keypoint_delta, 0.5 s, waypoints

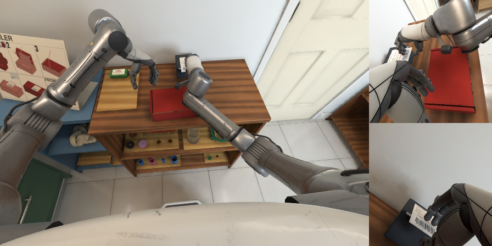R 22 549 656, -5 82 57, -8 -57 82, 29, tips 15 28 134, 25 74 135, 6 73 135, -12 74 131. L -160 473 482, -13 96 -25, -76 -26 -60, 60, tips 12 -13 134, 25 -88 135, 7 -89 135, -11 -89 131. Base. Camera 637, 0 85 53, 100 0 0

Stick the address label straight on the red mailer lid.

R499505511499497504501502497t500499500i500500500m500501500 L499500499497499498504501504t500500500i499499500m500500500r500500500 B500500500
